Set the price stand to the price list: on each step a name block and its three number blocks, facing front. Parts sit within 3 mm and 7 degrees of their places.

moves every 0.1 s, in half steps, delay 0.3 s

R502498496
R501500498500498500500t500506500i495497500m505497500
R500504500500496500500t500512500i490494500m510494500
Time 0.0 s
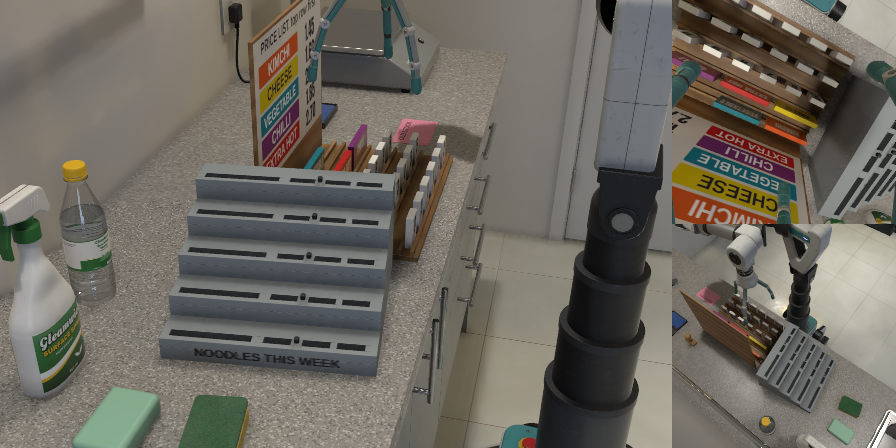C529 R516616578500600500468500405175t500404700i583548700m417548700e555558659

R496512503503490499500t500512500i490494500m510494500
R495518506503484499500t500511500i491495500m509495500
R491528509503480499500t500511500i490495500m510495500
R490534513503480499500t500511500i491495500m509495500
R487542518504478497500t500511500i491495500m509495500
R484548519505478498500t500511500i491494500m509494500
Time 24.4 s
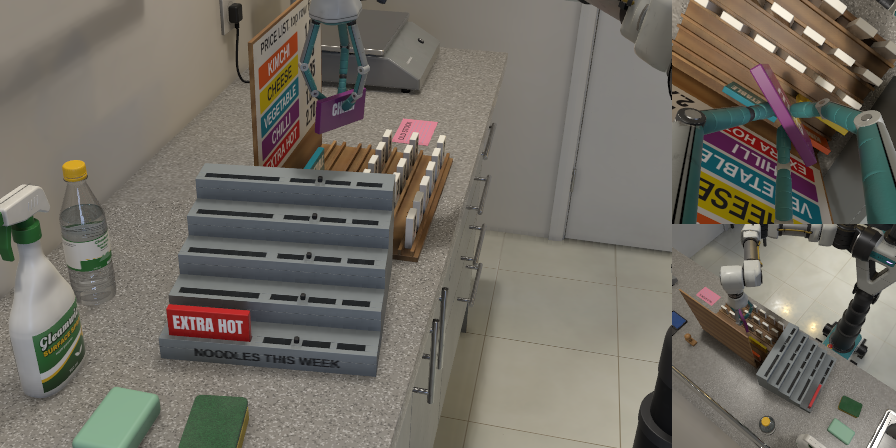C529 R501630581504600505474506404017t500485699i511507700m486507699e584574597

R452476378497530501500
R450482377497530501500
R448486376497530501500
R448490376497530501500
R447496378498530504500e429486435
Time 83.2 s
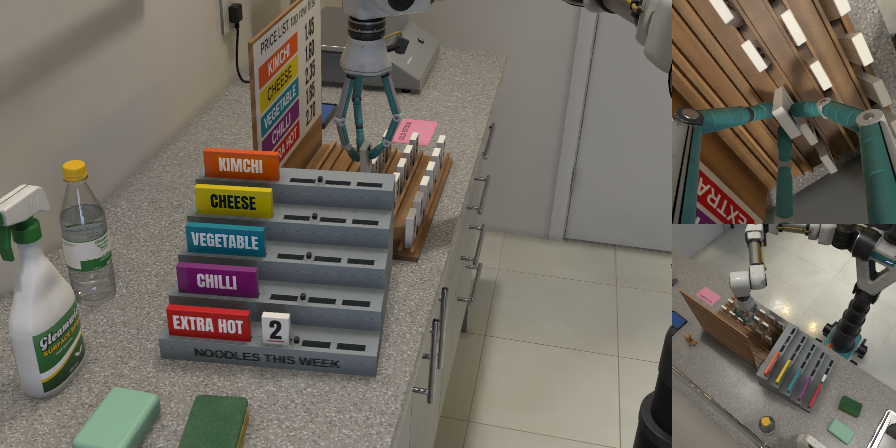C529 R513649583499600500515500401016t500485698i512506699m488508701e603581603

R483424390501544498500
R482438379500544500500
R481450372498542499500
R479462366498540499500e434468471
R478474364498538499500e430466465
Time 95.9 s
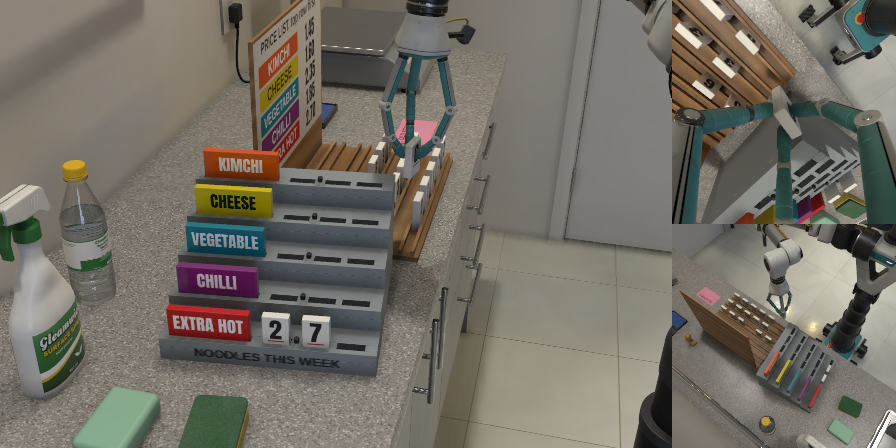C529 R529632546492599488497488401017t500485699i512506700m487508700e610573603

R476486411500544500500
R474504401500544500500
R471520393498544499500
R468534390497546501500e409478459
R466544384499546502500
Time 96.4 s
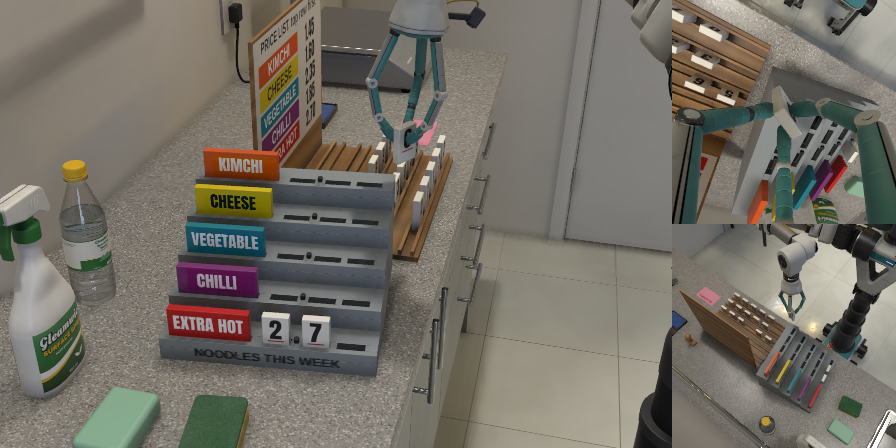C529 R524623531489599492464488407017t500485699i512506700m487508700e594566599

R466552384499546502500
R469562383499546502500
R467566387497546501500
R470570391499546502500e399514423
R471570398499544502500e408518423
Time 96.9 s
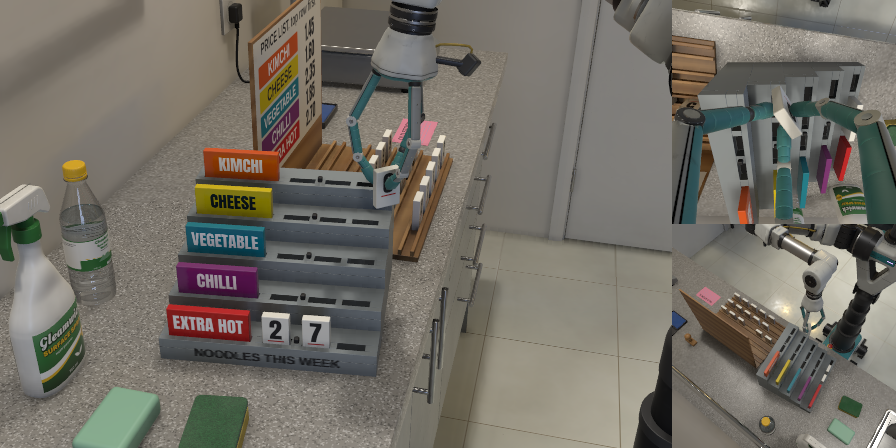C529 R516632507487599496435488425016t500485699i512506700m487507700e570562586

R473572403499542502500e417522423
R475570413497538501500
R479568424497530501500
R485560442499522502500
R491548463
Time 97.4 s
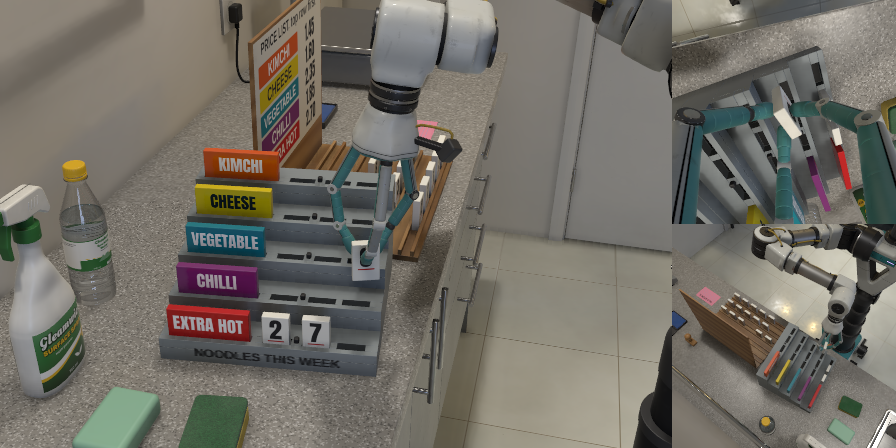C529 R509648485486599501414488451016t500485699i512506700m487507700e549565568

R499532479
R500516491
hold
hold
hold
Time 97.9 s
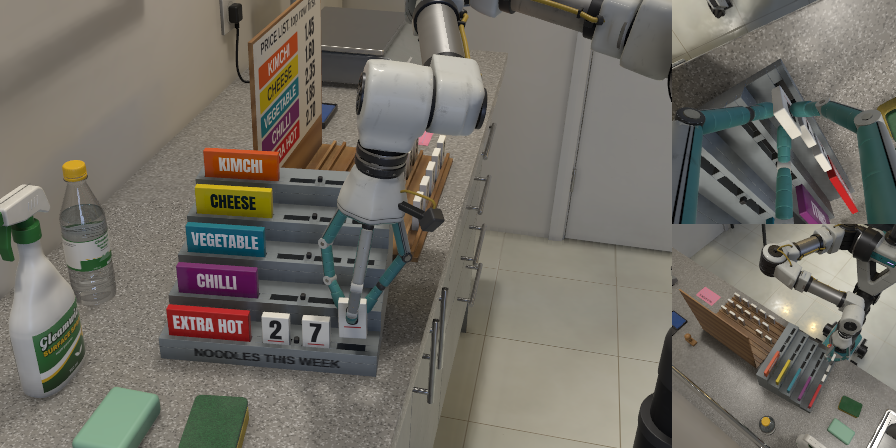C529 R506660476486599502408488462016t500485699i512506700m487507700e542571561

R501504498
R500510496500502500500
R500512496
R500512496
R501510498
R501510498
